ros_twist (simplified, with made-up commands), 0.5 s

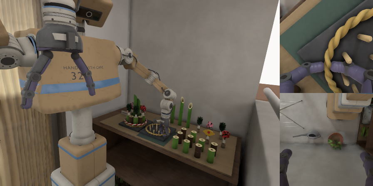R 324 -249 467, 0 0 -100, 0 100 0, 126, tips 0 -74 146, 0 74 147. L 241 476 25, -1 -1 -100, -84 54 0, 8, tips 0 14 129, 0 -10 130. Base. Camera 656 -423 560, -56 79 -23, 81 59 5

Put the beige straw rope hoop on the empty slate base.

right_twist: {linear: {x: 0.000, y: 0.000, z: 0.000}, angular: {x: 0.00, y: 0.00, z: 0.00}}
right_gripper: {position: 0.126}
right_thumb: {thumb_x: 0.000, thumb_y: 0.000, thumb_z: 0.000}
right_index: {index_x: 0.000, index_y: 0.000, index_z: 0.000}
left_twist: {linear: {x: 0.001, y: -0.001, z: 0.000}, angular: {x: 0.00, y: 0.00, z: 0.00}}
left_gripper: {position: 0.040}
left_thumb: {thumb_x: 0.000, thumb_y: 0.044, thumb_z: 0.008}
left_index: {index_x: 0.000, index_y: -0.053, index_z: 0.009}
cmd_vel: {linear: {x: 0.000, y: 0.000}, angular: {z: 0.000}}
